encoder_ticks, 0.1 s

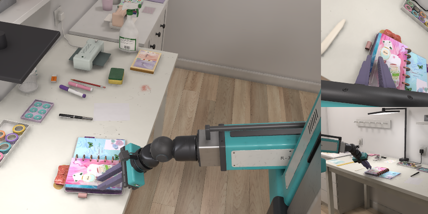R joints -96 77 39 -5 -34 -18, -11 723 50, -2 68 -74, 89 34 29, 18. Torso joints 603. Camera -737 460 962, 78 11 -61, 20 -98 9
958,2923,39,1992,1657,1839,18,603

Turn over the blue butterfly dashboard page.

963,2927,40,2005,1649,1827,21,603
